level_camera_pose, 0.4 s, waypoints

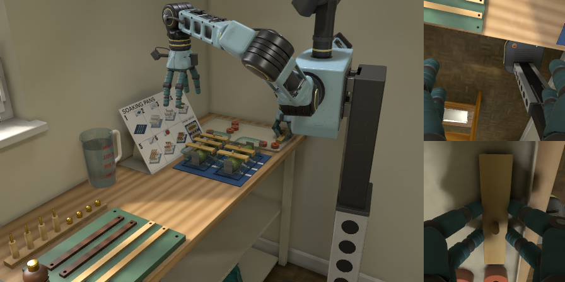R 339 799 1841, 0 100 0, 86 0 -50, 21, tips 18 -18 130, 19 20 131, -19 19 131, -19 -18 130. L -90 358 1121, 0 100 0, 38 0 92, 112, tips 19 66 131, 19 -66 131, -19 -66 131, -19 66 131. Base. Camera 824, -1 41 91, 100 2 0
R585700710500600500586500450021t500500500i500500500m500500500r500500500 L478590530500600500538500592112t500500500i500500500m500500500r500500500 B500500500

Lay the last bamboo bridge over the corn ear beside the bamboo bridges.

R585690710500600500586500450007t500523489i500463479m500463478r500535480
